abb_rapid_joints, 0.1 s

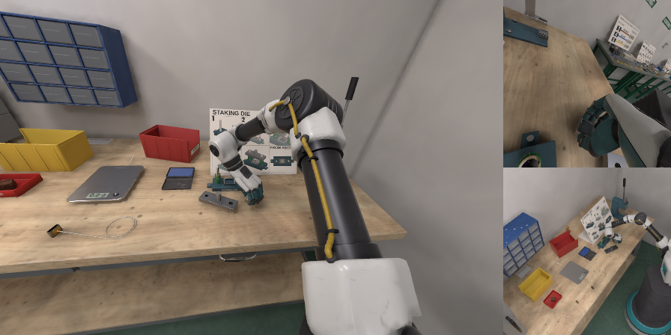R joints -38 142 75 -50 89 -16, 422 -454 25, 3 -11 -99, -97 -23 0, 27, tips 15 29 124, 21 70 125, 4 71 125, -13 65 121, -27 67 109. Torso joints 239. Base. Head -48 27. Camera 121 -73 456, 54 -66 -53, -73 -67 10
MoveAbsJ [-38.4,142.4,75.3,-50.2,88.8,-15.7], vmax, fine, tool0;
g_MoveTo 26.8;
Set_thumb [15.3,29.1,123.9];
Set_index [20.9,70.3,125.4];
Set_middle [4.2,71.4,125.2];
Set_ring [-12.7,64.6,121.1];
Set_little [-27.2,66.5,109.3];
Set_torso [238.7];
Set_base [0.0,0.0,0.0];
Set_head [-47.6,26.8];

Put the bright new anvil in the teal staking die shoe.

MoveAbsJ [-38.4,142.4,75.3,-50.3,88.9,-15.7], vmax, fine, tool0;
g_MoveTo 12.3;
Set_thumb [17.3,50.1,116.6];
Set_index [20.3,56.0,121.6];
Set_middle [4.6,64.3,123.2];
Set_ring [-12.7,65.3,121.2];
Set_little [-27.3,66.2,109.3];
Set_base [0.0,-0.1,0.0];
Set_head [-47.5,26.9];
